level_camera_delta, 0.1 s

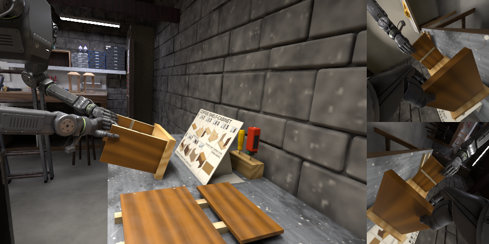R -249 210 761, 89 32 32, -34 0 94, 10, tips 12 26 104, 16 48 106, 3 49 106, -10 49 102, -24 49 92. L -340 209 1026, 90 32 30, -32 0 95, 10, tips 12 -26 104, 16 -49 106, 3 -49 105, -11 -50 102, -22 -50 91. Base. Camera 406, 1 19 98, 100 -5 0

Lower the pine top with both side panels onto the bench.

R494528496505501483490t505532484i500479490m501493497r500494498l501497499 L493528499506498484490t505468485i501518492m501510495r501504499l499500500 B500500500
